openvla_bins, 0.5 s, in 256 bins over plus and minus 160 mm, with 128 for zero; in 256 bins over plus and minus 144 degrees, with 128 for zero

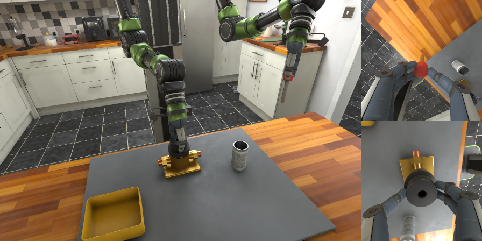R -8 69 698, 3 80 60, -25 -58 78, 54, tips 0 -37 145, 12 34 147, -12 34 147. L 377 -159 709, 8 82 56, -52 51 -68, 19, tips 0 19 144, 12 -18 146, -12 -17 146. Base. Camera 551, -5 -85 -53

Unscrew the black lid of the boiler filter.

128 127 128 130 152 143 136 128 122 128 128 135 128 128 135 128 128 128 128 128 128 128 9 128 128 129 128 128 127 128 128 128 128 128 128
